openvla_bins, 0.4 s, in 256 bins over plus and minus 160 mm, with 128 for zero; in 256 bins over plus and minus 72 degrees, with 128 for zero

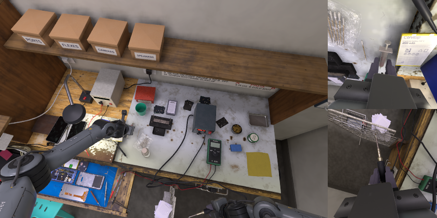R 213 451 700, -20 46 87, -30 -87 39, 20. L -205 116 955, 9 8 99, -96 -26 11, 23. Base. Head -6 66. Camera 1749, 0 -41 -91

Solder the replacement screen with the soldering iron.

128 128 128 128 128 128 0 121 149 66 132 121 115 70 128 128 128 128 128
